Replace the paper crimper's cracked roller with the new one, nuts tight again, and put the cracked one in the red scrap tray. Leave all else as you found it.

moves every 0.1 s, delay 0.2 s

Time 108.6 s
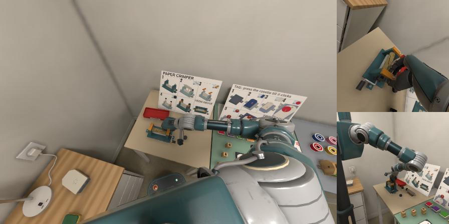C558 R500673326503598517404498527016t515532625i524562626m506563626r490540566l479539560e596599289 E483557

Rr500500497l501500497
Rr500500497
Rr500500497l501501498
Rm500492497r500500497l500500498
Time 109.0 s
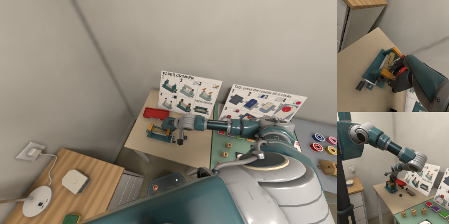C558 R500673326503598517404498526013t515532624i524559625m506561625r490540562l479539556e596599288 E483557

hold
R500494498t502515495i498491497r500501497l500500498
R500486498
R500477499
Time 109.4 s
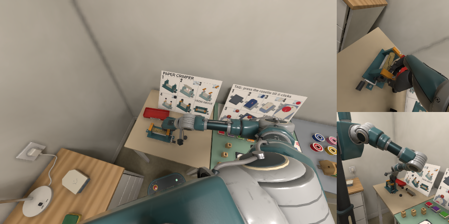C558 R500673326503598517404498527013t515532624i524559625m506561625r490540559l479539554e596599288 E483557

R500473499r499501499l500501499
R507476495497498500500
R518487487493493499500
R531500480488488498500r500502499l500501499
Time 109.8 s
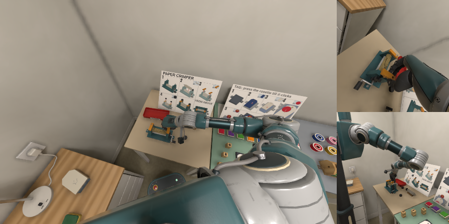C558 R501666326503598518404498527013t515532624i524559625m506561625r490541557l479540552e598595289 E483557

R540512475485484499500
R545522473483483500500
R545529473484483501500
R540534475485484502500
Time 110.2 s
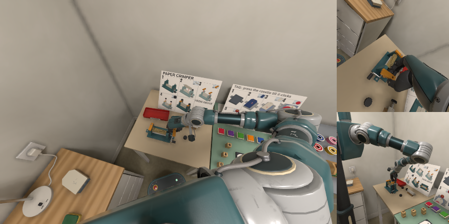C558 R511664319503600504401502512013t515532624i524559625m506561625r490543556l478541551e604584289 E483557

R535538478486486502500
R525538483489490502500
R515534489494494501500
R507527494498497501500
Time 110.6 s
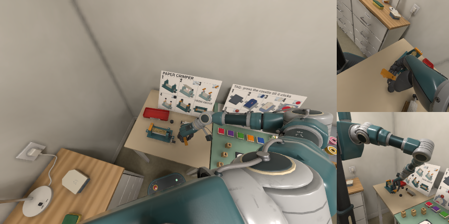C558 R528678309502599483401500490013t515532624i524559625m506560625r490543556l478541551e606583287 E483557

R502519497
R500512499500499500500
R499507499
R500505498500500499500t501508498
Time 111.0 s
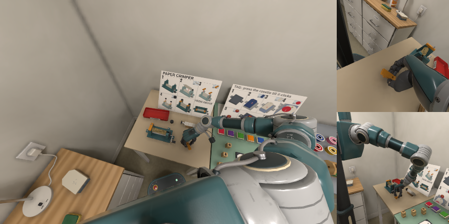C558 R532689306501597478401497484013t515532624i524559625m506560625r490543556l478541551e603589287 E483557

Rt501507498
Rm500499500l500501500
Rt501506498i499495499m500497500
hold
